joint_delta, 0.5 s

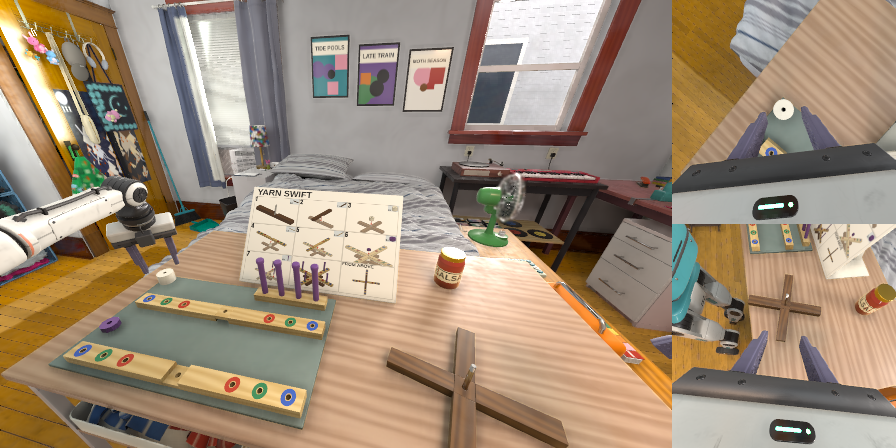R joints 128 65 -118 90 137 -81 115, 464 -270 214, 4 57 -82, 100 -6 0, 59. L joints 92 80 -87 59 75 -80 -139, 440 740 80, 16 29 -95, 88 -48 0, 64. Torso joints 349. Base. Camera 154 38 477, 82 37 -43, 41 -91 0

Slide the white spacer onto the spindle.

L496494503474501515466500 B500500500
